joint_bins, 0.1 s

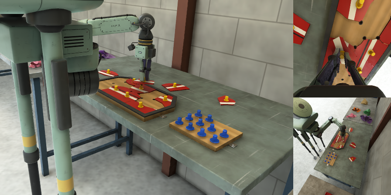R joints -79 101 75 114 -107 -99 33, 629 146 86, 0 -1 -100, -95 -32 0, 11. Torso joints 619. Base. Camera -132 -711 446, 63 68 -37, 75 -66 6

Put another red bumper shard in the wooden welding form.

120 126 127 126 130 126 152 1 128 128 128 128
